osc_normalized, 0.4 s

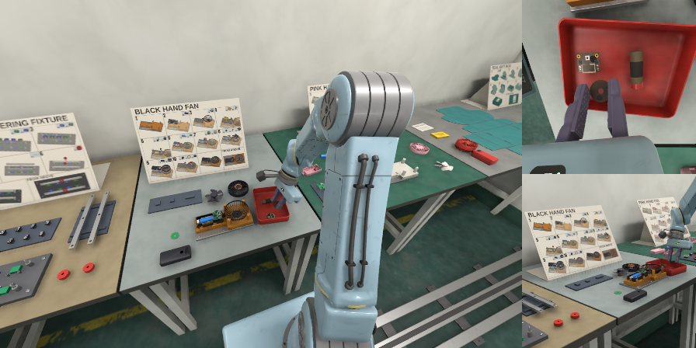R 451 -40 51, -4 40 -92, 99 10 0, 24. Base. Camera 19 158 585, 71 -24 -66, -32 -95 0

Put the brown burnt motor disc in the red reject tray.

[0.018, 0.002, -0.158, 0.000, 0.000, 0.000, 0.50, 0.000, 0.000, 0.000]
